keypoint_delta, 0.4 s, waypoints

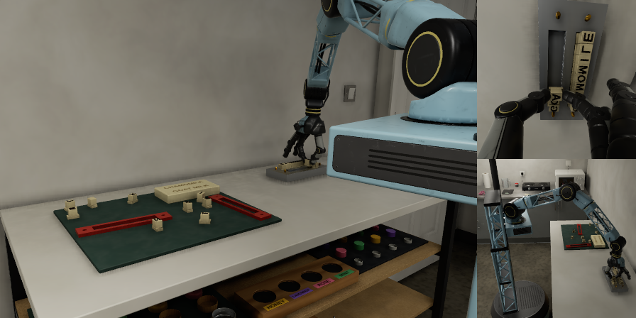R 290 325 1524, -3 100 4, -62 -5 78, 18, tips 0 -22 176, 30 100 174, 0 19 178, -30 100 173. Base. Camera 395, 0 21 98, 100 -2 0

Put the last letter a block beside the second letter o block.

R502504499490500510509502488t500505498i500500500m500493498r500500500 B500500500
